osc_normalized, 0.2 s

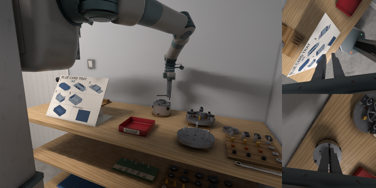R 750 -385 138, 0 0 -100, -95 -30 0, 4. L 464 123 390, 0 0 -100, -84 -54 0, 18. Base. Camera -370 -480 390, 94 25 -21, 26 -97 1

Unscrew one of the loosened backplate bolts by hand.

[0.000, -0.001, -0.036, -0.001, -0.001, -0.018, 1.00, 0.000, 0.000, 0.000, 0.000, 0.000, 0.000, 0.71, 0.000, 0.000, 0.000]
